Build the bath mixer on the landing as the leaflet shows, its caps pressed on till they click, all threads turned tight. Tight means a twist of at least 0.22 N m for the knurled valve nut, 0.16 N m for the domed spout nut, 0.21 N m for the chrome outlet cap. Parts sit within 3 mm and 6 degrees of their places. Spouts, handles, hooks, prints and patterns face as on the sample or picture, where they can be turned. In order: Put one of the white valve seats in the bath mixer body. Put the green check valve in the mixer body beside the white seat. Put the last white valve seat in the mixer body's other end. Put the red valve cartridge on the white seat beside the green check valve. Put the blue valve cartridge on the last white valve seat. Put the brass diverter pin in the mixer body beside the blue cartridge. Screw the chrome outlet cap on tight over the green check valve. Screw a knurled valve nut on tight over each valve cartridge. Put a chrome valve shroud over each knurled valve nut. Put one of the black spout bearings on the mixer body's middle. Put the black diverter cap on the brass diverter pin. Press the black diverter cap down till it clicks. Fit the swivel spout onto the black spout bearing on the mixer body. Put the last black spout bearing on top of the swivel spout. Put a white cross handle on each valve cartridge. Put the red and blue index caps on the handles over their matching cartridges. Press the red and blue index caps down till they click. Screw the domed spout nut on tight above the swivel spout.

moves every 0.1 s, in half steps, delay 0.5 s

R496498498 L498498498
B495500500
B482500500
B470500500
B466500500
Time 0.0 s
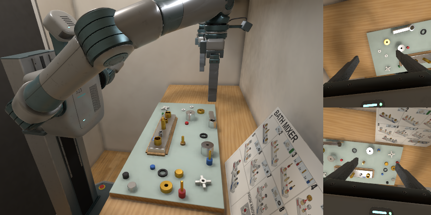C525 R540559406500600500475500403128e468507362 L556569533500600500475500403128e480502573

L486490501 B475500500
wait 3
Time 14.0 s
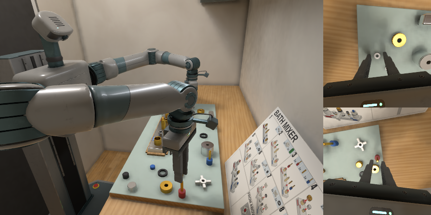C525 R510612366500600500451500413026e437531323 L541630534500600500501500400041e479558593

hold
hold
L498490498502500500495
L498476498
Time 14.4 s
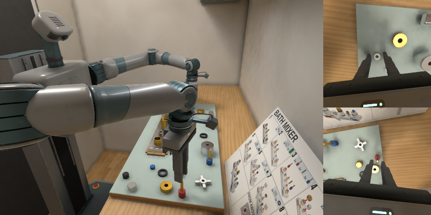C525 R510612366500600500451500413026e437531323 L541631534500600500501500400041e480559593

L493454493
L484426485e502472496
L464416463e501462494
L437424436
L413438412500500500500
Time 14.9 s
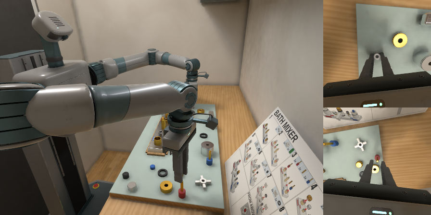C525 R510612366500600500451500413026e437531323 L541631534500600500501500400023e480559593

L399450397
L395454392
L393456390
L393456390e535466452
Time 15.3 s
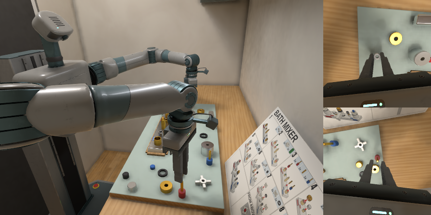C525 R510612366500600500451500413026e437531323 L540623533500600500501500400023e479555593

L390456388e539462446
L397470396e540464440
L411490410
L433512432
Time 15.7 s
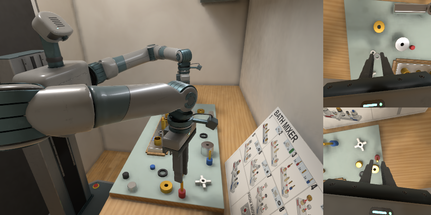C525 R510612366500600500451500413026e437531323 L527614518501600501501501400023e481551590

L458526460
L478528480
hold
hold
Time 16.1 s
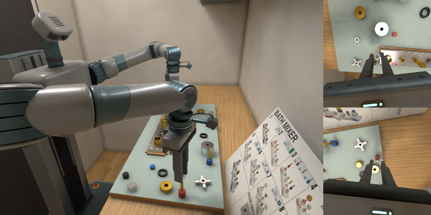C525 R510612366500600500451500413026e437531323 L511608502501600501501501400023e486545583

hold
hold
hold
hold
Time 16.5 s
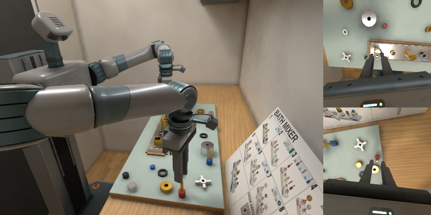C525 R510612366500600500451500413026e437531323 L503610494500600501501501400023e490545577

hold
L500500502
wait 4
L498506500
L498516498498500500500
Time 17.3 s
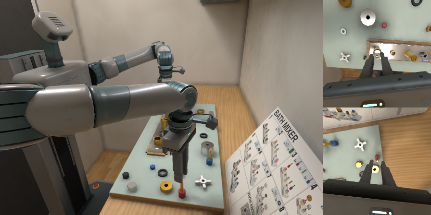C525 R510612366500600500451500413026e437531323 L502612493500600500501500400023e490545577

L498524498
L498528498
L500524500
L500520500
L498514500
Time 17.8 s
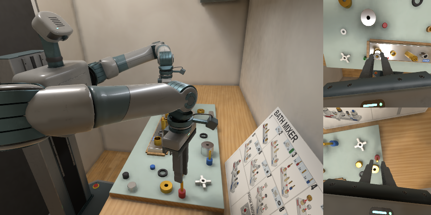C525 R510612366500600500451500413026e437531323 L503612493500600500501500400023e490546577

hold
hold
L498500500
hold
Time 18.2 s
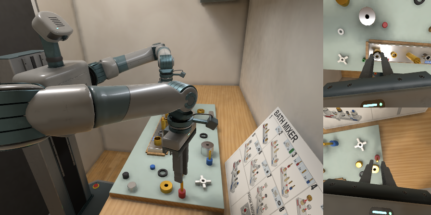C525 R510612366500600500451500413026e437531323 L503616493500600500501500400023e491548578

hold
L498498500500500500510
hold
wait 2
L498492500500502500500
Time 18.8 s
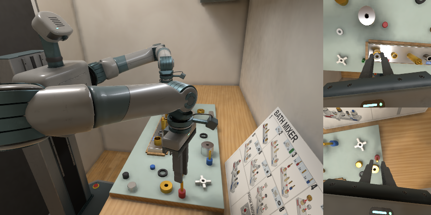C525 R510612366500600500451500413026e437531323 L503618493500600500501500400023e491549578

L498480500500506500500
L495466509500524500500
L488454521500554498500
L477462549500584498500e468492541
L464482580500606498500e447508570
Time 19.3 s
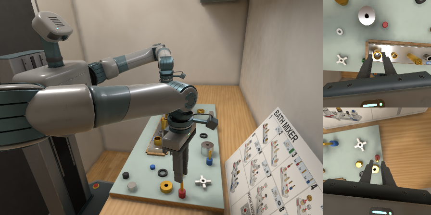C525 R510612366500600500451500413026e437531323 L503618493500600500501500400033e491549578

L457514593500614500500e438526581
L460542582502610500500
L472554557502592500500
L485552532502564500500
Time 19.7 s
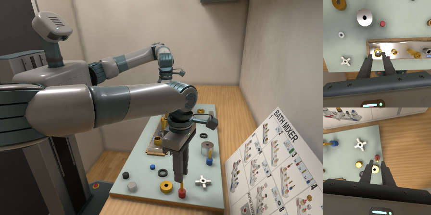C525 R510612366500600500451500413026e437531323 L502613495500600500486500401033e490548579

L491538513500538500500
R498498498 L496522504500518500500
L496508500500508500500
hold
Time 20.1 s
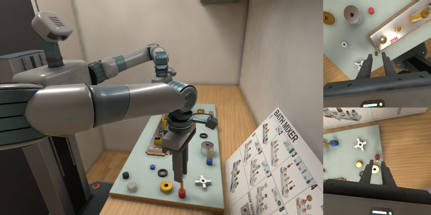C525 R510612366500600500451500413026e437531323 L497614506500600499439499421033e481550590

hold
hold
L498506498
L498516496
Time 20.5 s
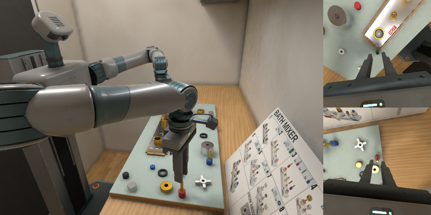C525 R510612366500600500451500413026e437531323 L495621510500600499419500441033e479555594

L497528494
L497536494
L498532496
L498524498
L498514498
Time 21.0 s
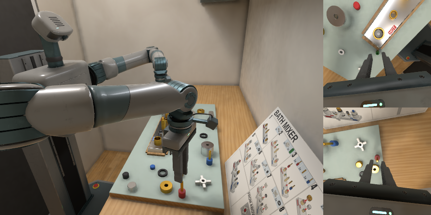C525 R510612366500600500451500413026e437531323 L495622510500600500419500442033e479555593

hold
L498502500
hold
L498498500502500500476
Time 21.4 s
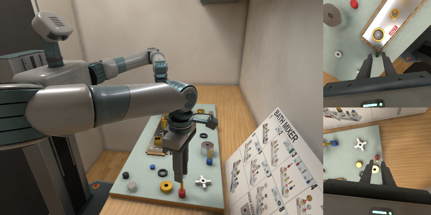C525 R510612366500600500451500413026e437531323 L495627509500600500419500442033e480557593

L498498500
hold
L498498500500500500500
L498496500
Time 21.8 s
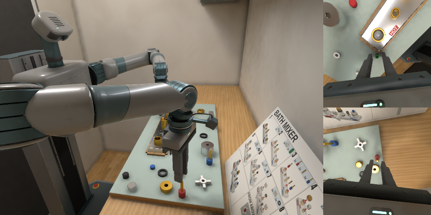C525 R510612366500600500451500413026e437531323 L495628509500600500419500442033e480558593

L498486500500500500496
L498470500500500500504
L498442498500496500500
L498418496500490500500e500456496
L499408486500480500500e509454485
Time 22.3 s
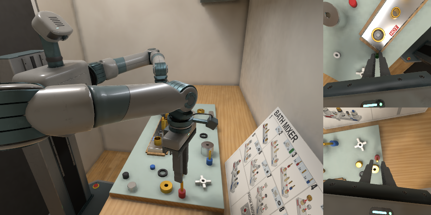C525 R510612366500600500451500413026e437531323 L495628509500600500419500442013e480558592

L501412472500468500500e519452472
L503428453500458500500e533456452
L507446433500454500500e546458437
L509460411500452500500
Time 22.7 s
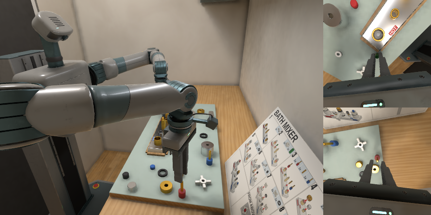C525 R510612366500600500451500413026e437531323 L495625509500600500419500441013e480557593

L511468392500452500500
L512474382500450500500
L512482382500450500500
L508500401498450500500
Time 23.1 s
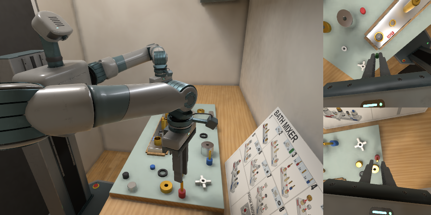C525 R510612366500600500451500413026e437531323 L495613507500600500426500433013e482549589

L507520427498454500500
L504532457498464498500
L500534480
L499524492500488498500
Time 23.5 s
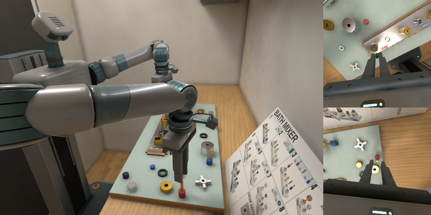C525 R510612366500600500451500413026e437531323 L498607491500600501448500415013e491543575

hold
L498506500500498500500
hold
hold
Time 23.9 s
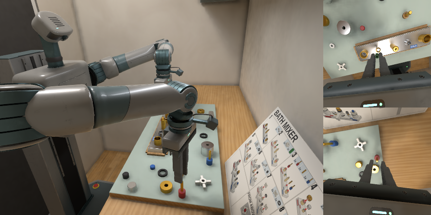C525 R510612366500600500451500413026e437531323 L499608478499600501470500405013e498542563

hold
L498508502
L498516502e500504504
L498524502
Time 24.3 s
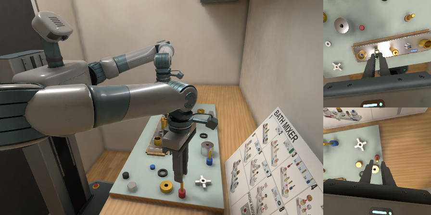C525 R510612366500600500451500413026e437531323 L499611477500600500475500403013e499543562

L498526502
L496528500
L496526500
L498524500
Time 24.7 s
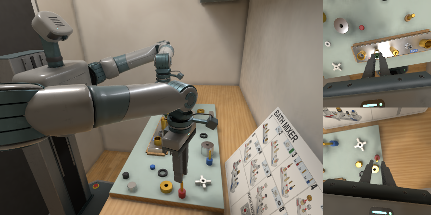C525 R510612366500600500451500413026e437531323 L499612477500600500475500403013e498543562

L498520500
hold
L498510502
hold
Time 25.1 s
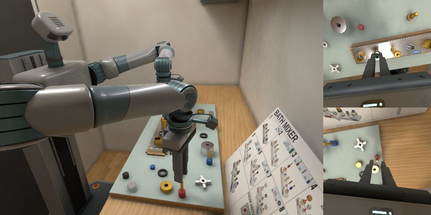C525 R510612366500600500451500413026e437531323 L499616477500600500475500403013e499545562

hold
L498502502
L498498502
hold
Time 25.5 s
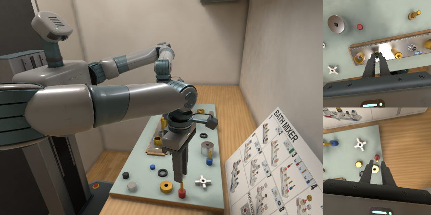C525 R510612366500600500451500413026e437531323 L499619477500600500475500403013e499546562

L498498502500500500510
L498498502500500500507
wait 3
L500494498
L500490498
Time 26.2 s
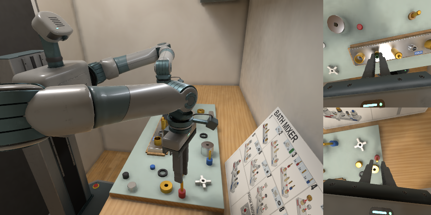C525 R510612366500600500451500413026e437531323 L499619477500600500475500403023e499547562

L500486498
L498484500
L498488500
hold
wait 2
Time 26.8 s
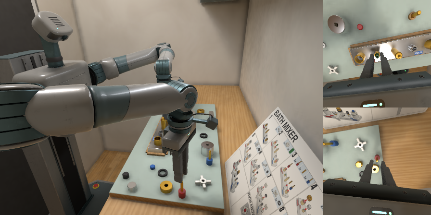C525 R510612366500600500451500413026e437531323 L499619477500600500475500403020e499546562

L498498500500500500480
hold
hold
hold
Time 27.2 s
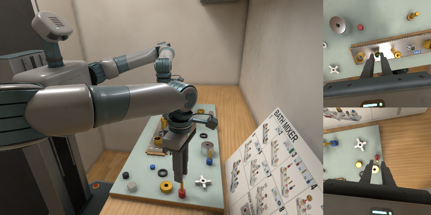C525 R510612366500600500451500413026e437531323 L499617477500600500475500403020e499545562

L498504502
L498510502
L498520502
L498530500
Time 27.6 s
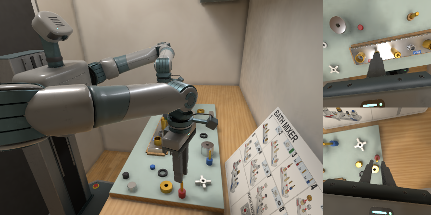C525 R510612366500600500451500413026e437531323 L500617477500600500475500403000e499545562

L498538500
L498538500
L498532502
hold
L498534502
hold
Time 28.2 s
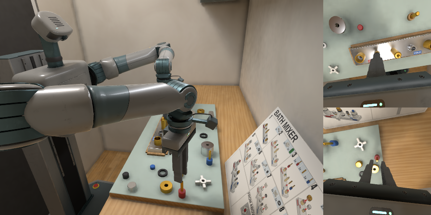C525 R509612366500600500451500413026e437531323 L499618477500600500475500403000e499546562

hold
hold
L498520502
L498504504
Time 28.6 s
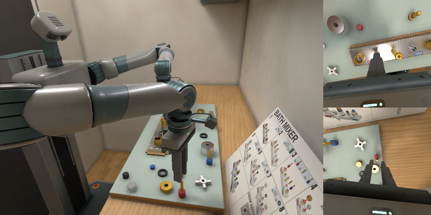C525 R509611366500600500451500413026e437531323 L500619477501600500475500403000e499547562

L503472510500496500500
L510442523500492500540
L530436555498488500540e469472551
L545450590500486500540e456486581
L562478616500484500510e446508600
L571498632500482500500e441518598
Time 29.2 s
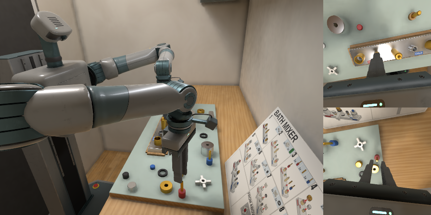C525 R509612366500600500451500413026e438531323 L500619477500600500475500403000e499548562

L578508635500482500500
L578514635500482500500
L576518635500482498500
L573526631502482498500
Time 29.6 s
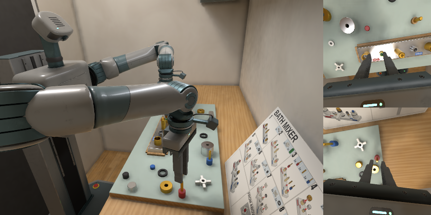C525 R510612366500600500451500413026e437531323 L503612483500600500480500402040e496544568

L562538616502484498500
L549548592502486500500
L532550559502490500500
L515544533502492498500
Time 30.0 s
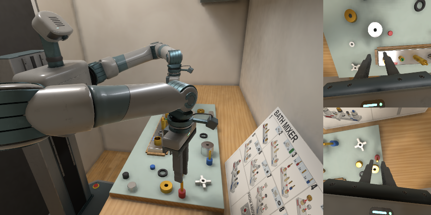C525 R510612366500600500451500413026e437531323 L515613503499600499489499401041e486547584

L505530512502496498500e500504500
Le502498498
hold
hold
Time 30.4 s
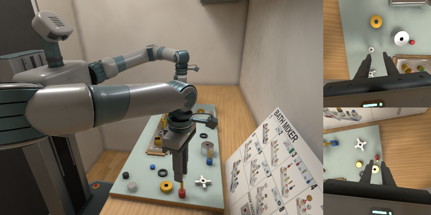C525 R510612366500600500451500413026e437531323 L525618522500600499498499400041e479553593

hold
hold
hold
hold
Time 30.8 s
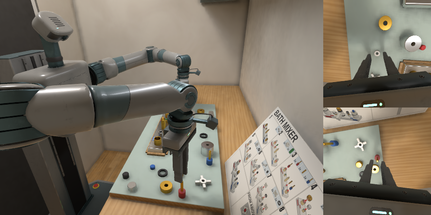C525 R510612366500600500451500413026e437531323 L527624526500600500501500400041e477555595

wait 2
L498506498
L498516498
L498530498
L498538500
L498534500
L498526500
hold
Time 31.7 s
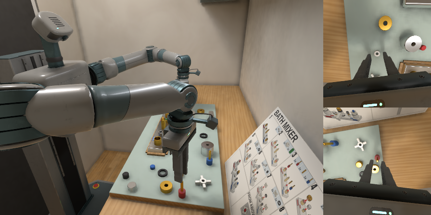C525 R510612366500600500451500413026e437531323 L527624525500600500501500400041e477554595

hold
L498502498
hold
L498500498500500500478
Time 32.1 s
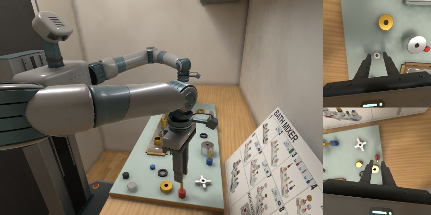C525 R510612366500600500451500413026e437531323 L528629525500600500501500400041e478556595

L498498500
hold
hold
L498490500
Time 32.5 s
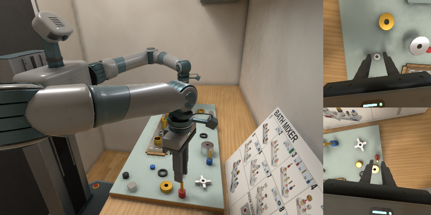C525 R510612366500600500451500413026e437531323 L528631525500600500501500400041e478557595

L498478500500500500495
L495454492
L490428481
L479416454
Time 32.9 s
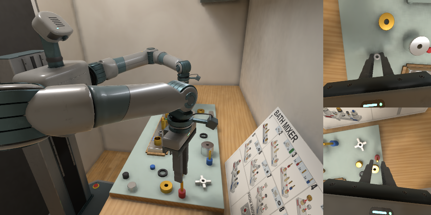C525 R510612366500600500451500413026e437531323 L528631525500600500501500400023e478557595

L466420419
L455434390e552456435
L447444371
L442448363
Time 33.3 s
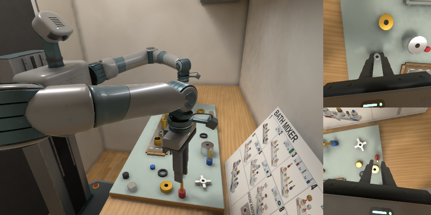C525 R510612366500600500451500413026e437531323 L527628525500600500501500400023e478557595

L440450361
L440452361
L442452361
L442452359e555454382
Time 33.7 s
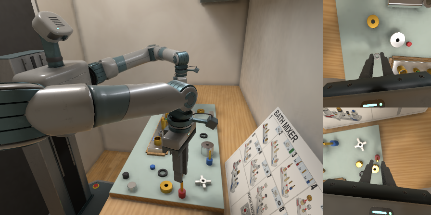C525 R510612366500600500451500413026e437531323 L523616513500600500501500400023e482552590

L442454359e550452374
L440460357e545456367
L440470357e540464361
L439482355e534468360
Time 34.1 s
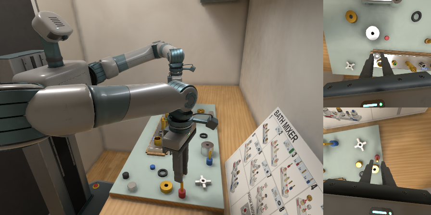C525 R510612366500600500451500413026e437531323 L514609492500600500501500400023e491545576

L439496355
L439506355
L440514357
L443526369
